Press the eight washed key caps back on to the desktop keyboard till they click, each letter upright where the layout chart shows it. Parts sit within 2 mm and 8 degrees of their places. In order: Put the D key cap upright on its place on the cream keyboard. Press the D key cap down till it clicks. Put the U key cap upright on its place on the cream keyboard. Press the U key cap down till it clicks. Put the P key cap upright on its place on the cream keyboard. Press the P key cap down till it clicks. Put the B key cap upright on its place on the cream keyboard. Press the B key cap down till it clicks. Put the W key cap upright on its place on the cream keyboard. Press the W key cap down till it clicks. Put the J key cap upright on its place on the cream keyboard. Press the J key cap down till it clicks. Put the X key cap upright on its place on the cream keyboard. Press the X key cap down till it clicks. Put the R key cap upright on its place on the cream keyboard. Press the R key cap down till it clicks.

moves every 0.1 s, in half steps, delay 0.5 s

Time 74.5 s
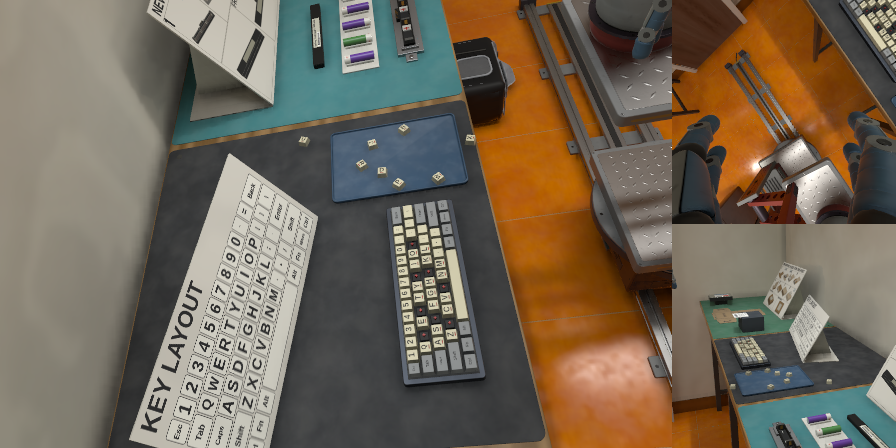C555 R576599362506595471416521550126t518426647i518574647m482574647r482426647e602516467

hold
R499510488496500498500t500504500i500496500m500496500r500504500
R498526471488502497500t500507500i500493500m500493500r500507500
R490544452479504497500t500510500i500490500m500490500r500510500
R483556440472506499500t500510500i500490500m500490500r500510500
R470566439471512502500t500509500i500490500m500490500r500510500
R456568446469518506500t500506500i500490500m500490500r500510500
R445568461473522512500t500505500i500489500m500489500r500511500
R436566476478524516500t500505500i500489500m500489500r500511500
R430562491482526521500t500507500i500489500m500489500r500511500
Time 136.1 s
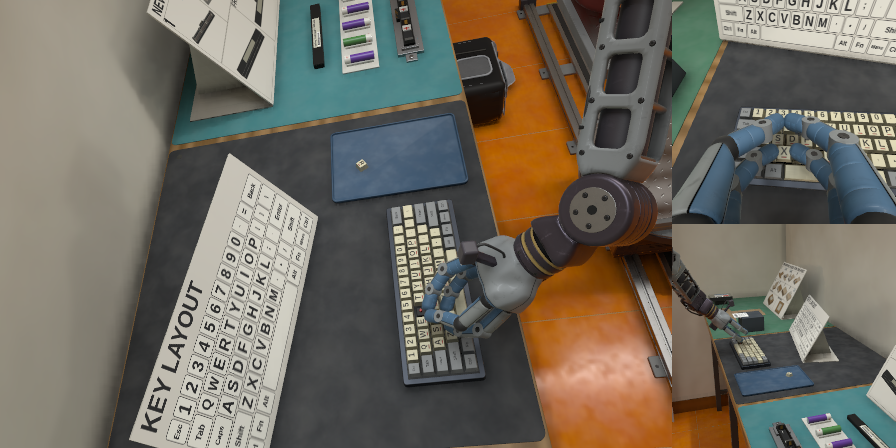C555 R498665324427568491487500599000t518494646i518507646m482513647r482486647e569572406

R500510500
R500506500
R500504500
Rt500497500i500502500m500498499r500502499
R500500500t500489500i500510500m500505499r500496499
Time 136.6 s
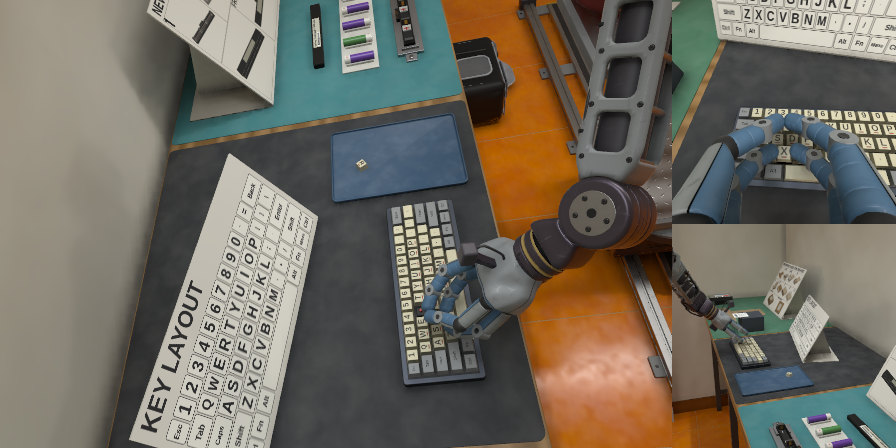C555 R498666324427568492489500599000t518494646i518507646m482513647r482486647e569573405

R501498503502500501500t500484501i500515501m500509500r500492500
R501496507504500500500t500487500m500510500r500491500
R501494513509500500500m500506500r500494500
R501494518513500501500i500503500
R503496519513500501500
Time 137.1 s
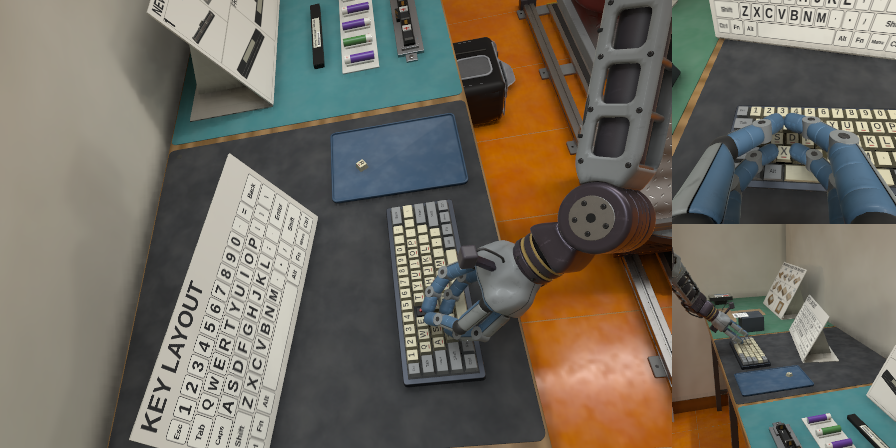C555 R498667324427568492490500599000t518492646i518508646m482513647r482486647e569574404

R503498514510500502500
R500504509
R501510503
R500510500
R500508500
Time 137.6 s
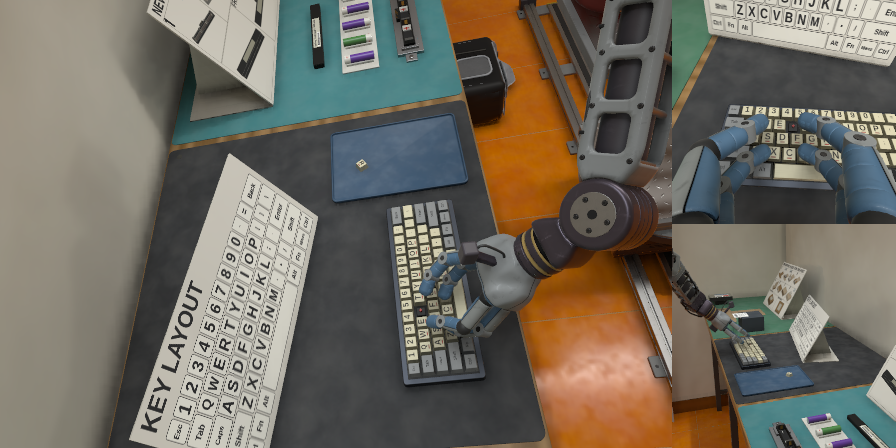C555 R498666327427568497489493599029t518477646i518522647m482523646r482477646e569573405

Rr500499501
hold
hold
R490486522500506500500r500498501
R480470546500514500500
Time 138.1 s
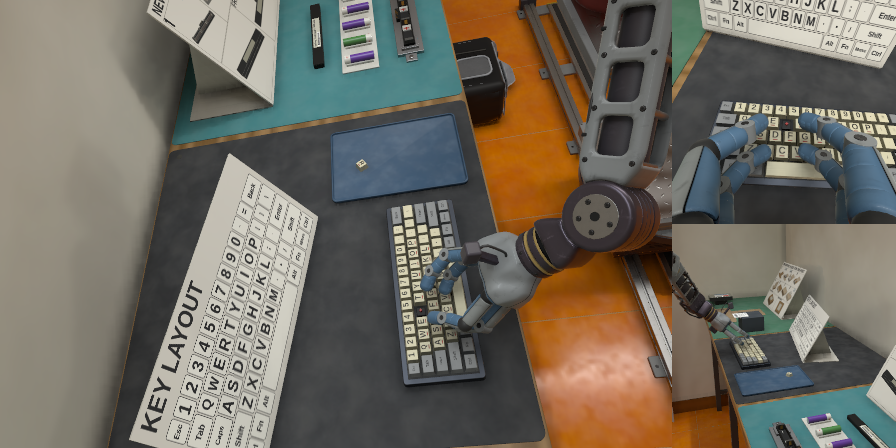C555 R498667329426568499490490599029t518477646i518523647m482523646r482478646e570573405

R469466571497524501500
R463480589497530501500
R459488600497534503500
R459494600497534503500
R459496600498534504500r500501500
R458500602498534504500
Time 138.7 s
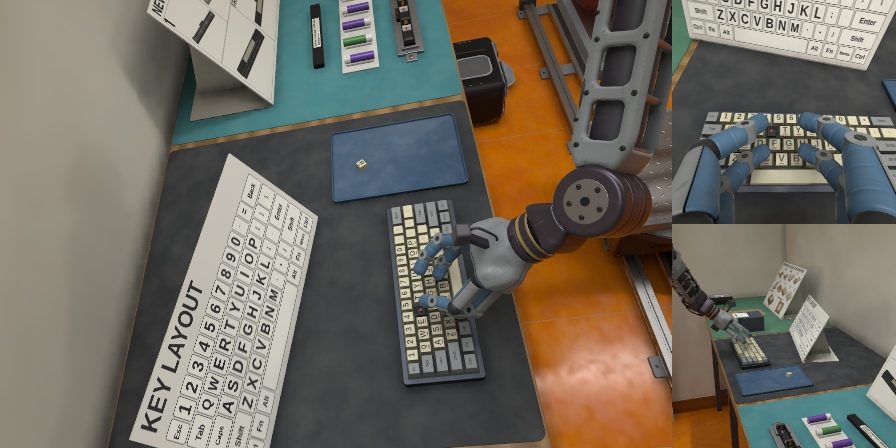C555 R495662338426567505499491600029t518477646i518523647m482523646r482477647e568568408

R459500600498534504500
R458500602498534504500
R459504600498534504500
R459508600498534504500
R459518598498534504500
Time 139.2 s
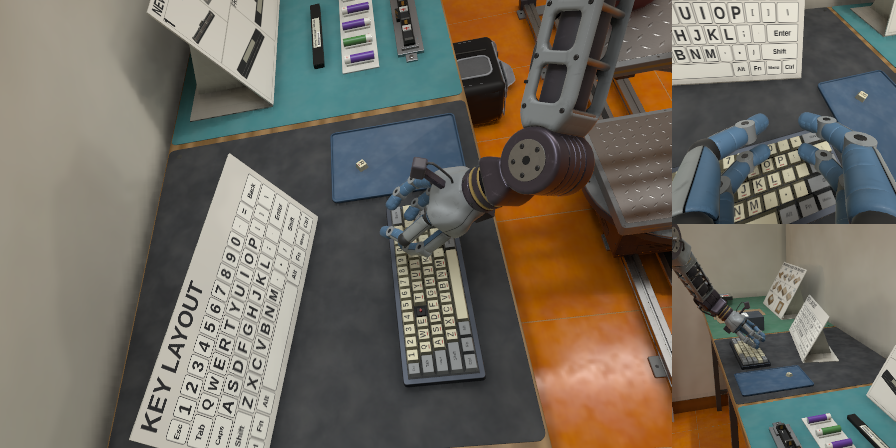C555 R484660365429566525529495595029t518477646i518523647m482523646r482477647e561561416

R460524596498532504500
R467526581500528504500
R475522563500522504500
R486514533499512502500
R494504513
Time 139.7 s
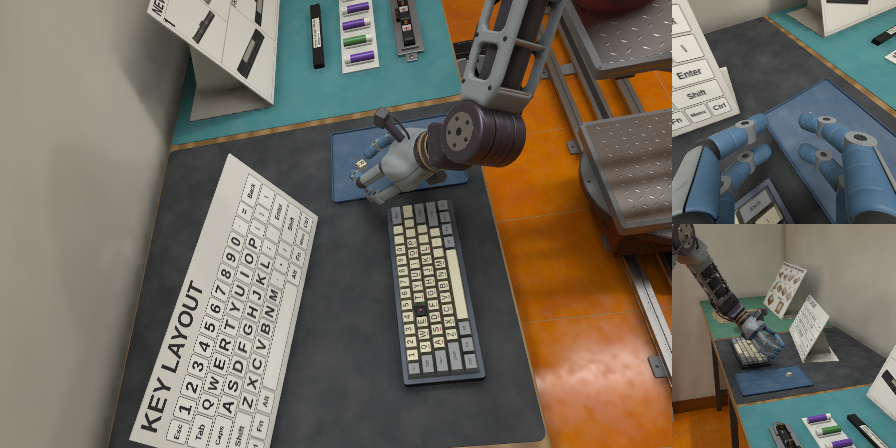C555 R473662393438564545557498582029t518477646i518523647m482523646r482477647e552559423

hold
hold
hold
hold
R501500498
